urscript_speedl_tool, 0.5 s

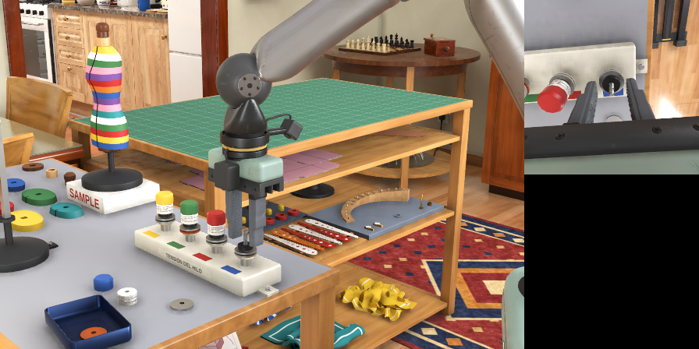R -25 386 995, 0 100 0, 69 0 -72, 35. Base. Camera 465, 0 29 96, 100 0 0

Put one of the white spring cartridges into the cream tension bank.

speedl(in_tool([-0.064, -0.028, -0.040, 0.00, 0.00, 0.00]), a=5)
rq_move(174)
set_base([0.000, 0.000, 0.000])
